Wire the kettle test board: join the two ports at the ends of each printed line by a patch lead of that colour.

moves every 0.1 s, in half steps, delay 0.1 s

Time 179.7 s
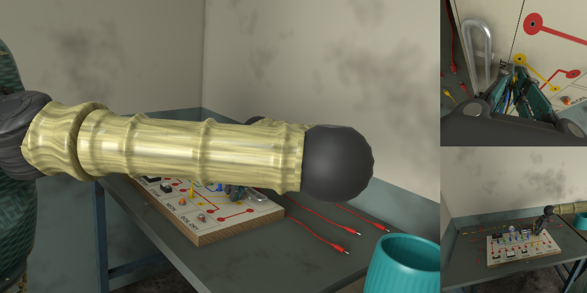C519 R518626514478592533417500444010e544549378

hold
hold
hold
hold
R506478492493500495500
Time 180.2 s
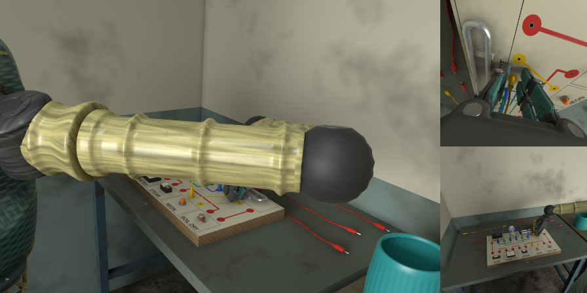C519 R518626513478592533417500444024e544549377

R512456481486500491500
R517438474480500486500
R522426467474500483500
R524418467471498480500
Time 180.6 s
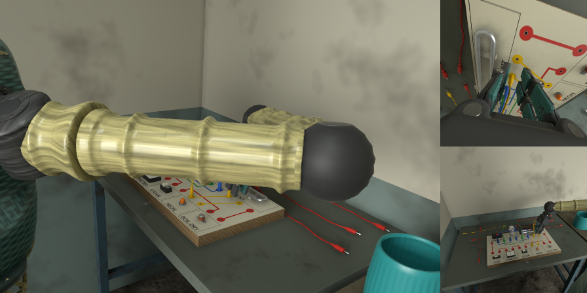C519 R521618510484595525417500444024e544547377

R524416467471498480500
R520424474474498483500
R517438480478498485500
R509464489486500491500
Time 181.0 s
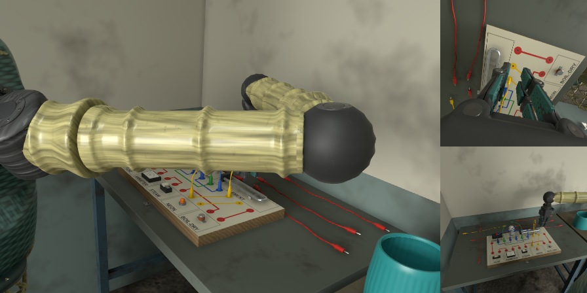C519 R526601503496600506418500443024e544541380

hold
hold
R500498500
R498494504499498499500
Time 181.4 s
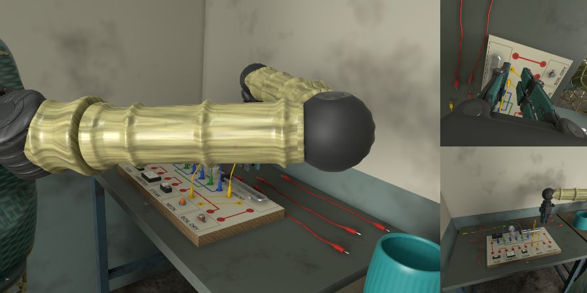C519 R527597502500600500418500443024e544538382

R496480522493492495500
R493464546486484491500
R488454573481476485500
R482452591480472480503e494418637
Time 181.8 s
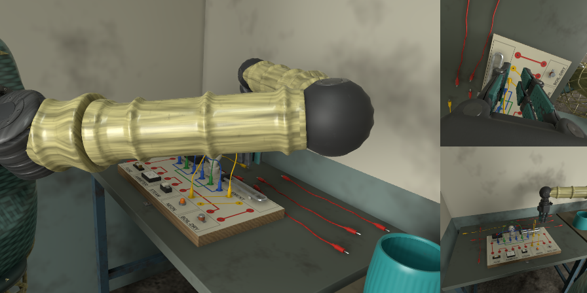C519 R527593506503600496421500438024e545532390

R477462604481468479500e485426645
R479476608483466481500e475432646
R481488611484466479500e468442644
R480494612486466478505e463454638
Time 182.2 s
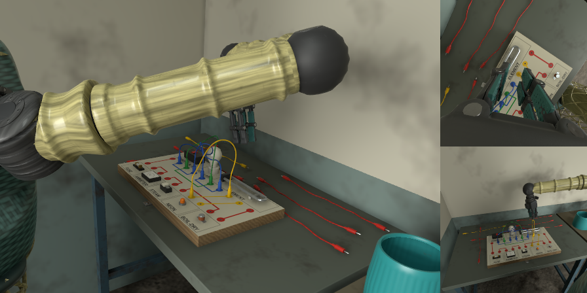C519 R523585527520597484437500422027e542515421

R477500612489466475500e457464632
R477500612491466475500e452470626
R480502612491464475503e447476620
R481504614493464474506e444482614
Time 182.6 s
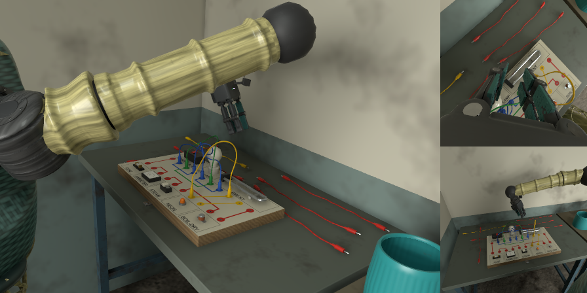C519 R519584551540590482458500409032e533507450

R481504614494464473500e442488606
R480502612496464474500e441490599
R478502614499464474500e440496592
R480500615500464473505e440498583
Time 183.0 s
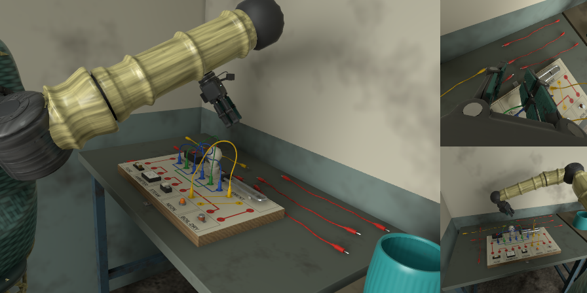C519 R515585576559580489483499401038e520504474

R481502614502464472500e441502577
R481504614504464472503e444506572
R480504615506464473500e445512568
R481508614506464473500e448518562
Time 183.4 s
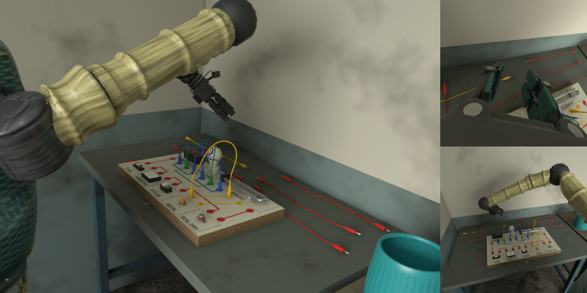C519 R510586601575566506509499400046e507504492

R481518611509466474500e450524558
R481530608510466475504e454534557
R482550600510468478500e462544550
R484566590510470481500e466554549
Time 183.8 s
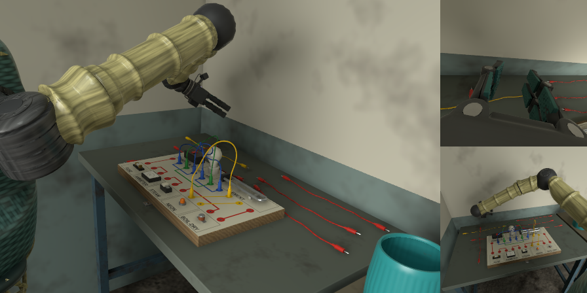C519 R506589625582551527532499405050e496510506

R487582576509474484500e469564546
R489592566509478486500e474572542
R491596553509480489500e477576540
R495592545508484491500e478574533
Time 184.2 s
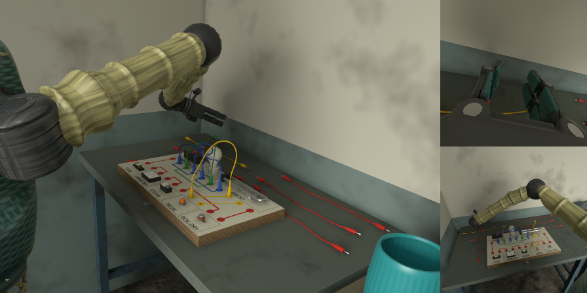C519 R502606642581539545549499413050e488523517

R495578534506486492500e482562524
R497558524506490495500e488548516
R501532510
hold
